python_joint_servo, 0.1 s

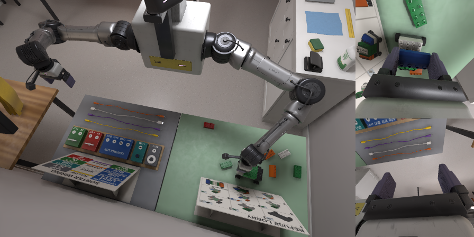R joints -1 87 29 126 104 -114 39, 316 -449 435, 0 0 -100, 0 -100 0, 94. L joints 76 73 -104 106 78 -65 -60, 426 435 116, -1 0 -100, -99 10 1, 62. Torso joints 377. Camera 689 230 1110, -40 -16 -90, -23 97 -7
right.servo_j([-0.022, 1.512, 0.507, 2.207, 1.823, -1.994, 0.674])
right.gripper.move(0.094)
left.servo_j([1.318, 1.271, -1.812, 1.844, 1.361, -1.134, -1.046])
left.gripper.move(0.062)
torso.move(0.377)

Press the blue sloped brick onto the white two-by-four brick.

right.servo_j([-0.022, 1.511, 0.508, 2.208, 1.824, -1.995, 0.674])
left.servo_j([1.303, 1.242, -1.809, 1.802, 1.356, -1.119, -1.036])
left.gripper.move(0.052)
